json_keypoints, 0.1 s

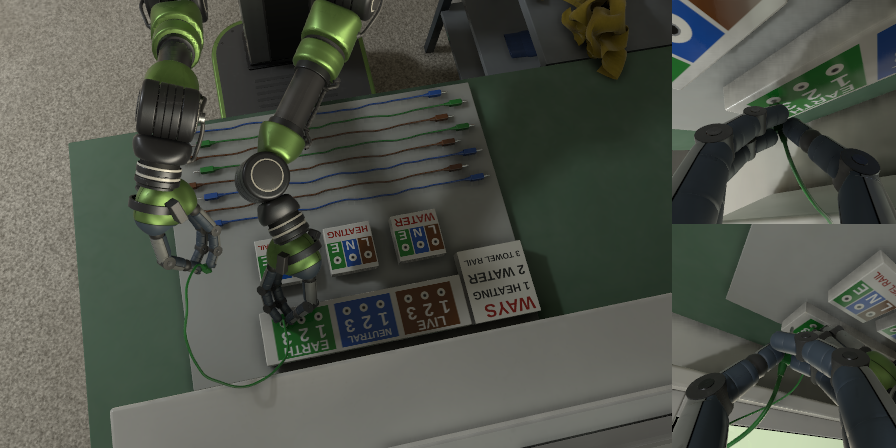R 687 -250 163, 58 20 -79, -56 80 -21, 0, tips 0 -8 145, 12 -2 142, -12 10 147. L 779 -134 73, 68 -25 -69, 57 77 28, 0, tips 0 8 145, 12 -5 147, -12 -12 146. Base. Camera 899 -114 992, -27 9 -96, 20 98 4
{"right": {"points": [616.9, -273.5, 258.0, 692.2, -257.9, 165.3, 681.1, -241.9, 161.1], "thumb": [0.0, -8.3, 144.9], "index": [11.5, -1.8, 142.4], "middle": [-11.5, 10.5, 146.5]}, "left": {"points": [698.0, -104.7, 156.2, 784.8, -126.7, 75.6, 773.3, -142.1, 70.0], "thumb": [0.0, 7.8, 145.4], "index": [11.5, -5.0, 146.6], "middle": [-11.5, -12.0, 146.1]}, "base": [0.0, 0.0, 0.000]}

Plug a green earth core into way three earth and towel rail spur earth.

{"right": {"points": [617.2, -273.6, 257.6, 692.5, -258.0, 164.9, 681.4, -242.0, 160.7], "thumb": [0.0, 4.7, 139.2], "index": [11.5, -5.7, 140.1], "middle": [-11.5, -10.5, 135.4]}, "left": {"points": [697.3, -105.0, 144.4, 783.9, -126.8, 63.6, 772.3, -142.3, 57.9], "thumb": [0.0, -24.2, 120.4], "index": [11.5, 23.0, 128.6], "middle": [-11.5, 17.0, 130.1]}, "base": [-0.1, 0.0, 0.000]}
